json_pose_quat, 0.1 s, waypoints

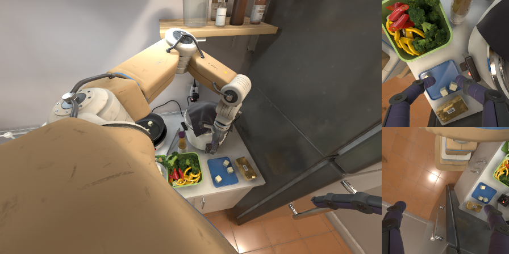R 260 -84 473, 0 0 -100, 0 100 0, 126, tips 0 -74 146, 0 74 147. L 347 292 192, -8 8 -99, 75 66 -1, 33, tips 0 25 146, 0 -24 146. Base. Head 54 47. Camera 62 66 703, 39 55 -73, 81 -58 0
{"right": {"position": [0.260, -0.084, 0.473], "rotation": [0.000, 0.000, -1.000, 0.002], "gripper": 0.126, "thumb": [0.000, -0.074, 0.146], "index": [0.000, 0.074, 0.147]}, "left": {"position": [0.347, 0.292, 0.192], "rotation": [0.051, -0.410, -0.911, -0.019], "gripper": 0.033, "thumb": [0.000, 0.025, 0.146], "index": [0.000, -0.024, 0.146]}, "base": [0.000, 0.000, 0.000], "head": [0.950, 0.819]}

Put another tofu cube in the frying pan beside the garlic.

{"right": {"rotation": [0.000, 0.000, -1.000, 0.001]}, "left": {"position": [0.416, 0.245, 0.146], "rotation": [0.053, -0.521, -0.852, -0.030], "gripper": 0.032, "thumb": [0.000, 0.026, 0.146], "index": [0.000, -0.025, 0.146]}, "base": [0.000, 0.000, -0.001], "head": [0.940, 0.806]}
